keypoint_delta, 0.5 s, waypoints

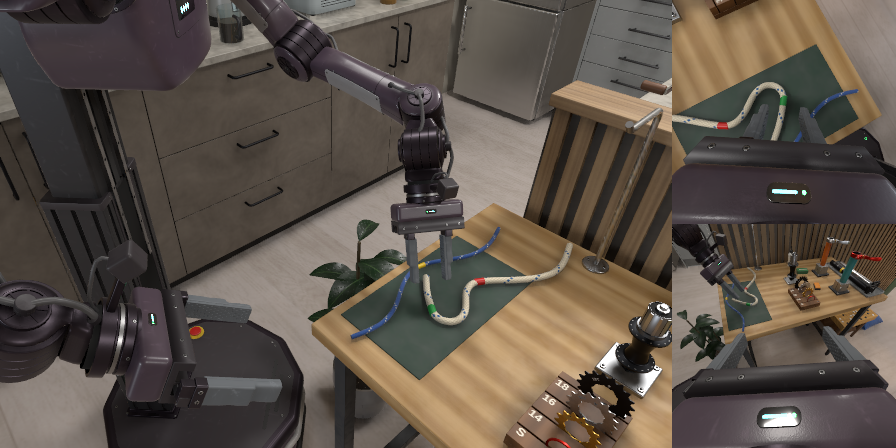R -88 419 334, 84 46 28, 38 -13 -92, 110. L 158 577 614, 8 85 -53, -99 0 -16, 44. Camera 643, 0 61 79, 100 0 0

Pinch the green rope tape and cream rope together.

R500500500500501499500500499 L512541475486500506487500493
